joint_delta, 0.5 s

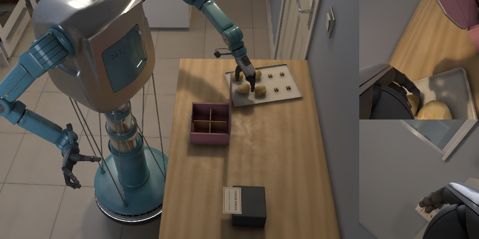R joints -46 29 -16 102 68 73 51, 223 -376 137, 98 12 15, 11 -99 8, 96, tips 15 -12 123, 21 106 124, 4 106 125. L joints 11 58 -31 98 47 -40 13, 436 365 50, 0 1 -100, -97 26 0, 50, tips 16 -1 124, 15 -90 126, 6 -43 74. Torso joints 440. Base. Camera 987 -801 1309, -41 51 -76, 82 57 -5

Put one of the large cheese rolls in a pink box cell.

L500470485455488528480492t500496500i500503500m500500500 B500500500
